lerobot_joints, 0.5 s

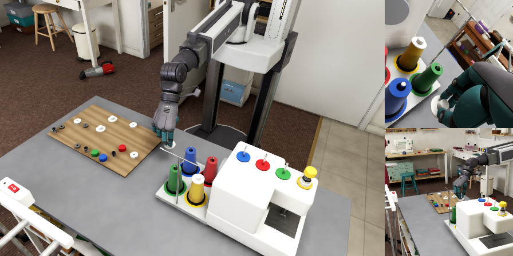R joints -6 81 48 16 -46 -27, 667 111 156, 2 0 -100, 91 42 1, 10, tips 16 33 122, 23 60 122, 6 56 123, -8 29 65, -17 31 58. Torso joints 694. Base. Camera 1201 523 798, -65 -39 -65, -56 82 6
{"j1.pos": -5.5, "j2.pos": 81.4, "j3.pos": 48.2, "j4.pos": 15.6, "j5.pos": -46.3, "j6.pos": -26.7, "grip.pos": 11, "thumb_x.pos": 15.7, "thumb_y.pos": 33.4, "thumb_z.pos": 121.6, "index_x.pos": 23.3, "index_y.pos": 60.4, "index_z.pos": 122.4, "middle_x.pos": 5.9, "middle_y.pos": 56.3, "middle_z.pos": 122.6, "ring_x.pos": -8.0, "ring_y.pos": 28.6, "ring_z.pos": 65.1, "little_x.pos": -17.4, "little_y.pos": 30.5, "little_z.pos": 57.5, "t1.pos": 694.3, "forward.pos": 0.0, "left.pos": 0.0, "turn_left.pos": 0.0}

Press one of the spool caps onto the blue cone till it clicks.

{"j1.pos": -12.9, "j2.pos": 81.5, "j3.pos": 25.6, "j4.pos": 11.8, "j5.pos": -45.2, "j6.pos": -19.5, "grip.pos": 0, "thumb_x.pos": 16.3, "thumb_y.pos": 41.7, "thumb_z.pos": 118.9, "index_x.pos": 22.6, "index_y.pos": 57.0, "index_z.pos": 121.4, "middle_x.pos": 6.4, "middle_y.pos": 52.7, "middle_z.pos": 121.1, "ring_x.pos": -7.7, "ring_y.pos": 28.7, "ring_z.pos": 63.6, "little_x.pos": -16.7, "little_y.pos": 30.5, "little_z.pos": 57.6, "t1.pos": 694.3, "forward.pos": 0.0, "left.pos": 0.3, "turn_left.pos": 0.0}
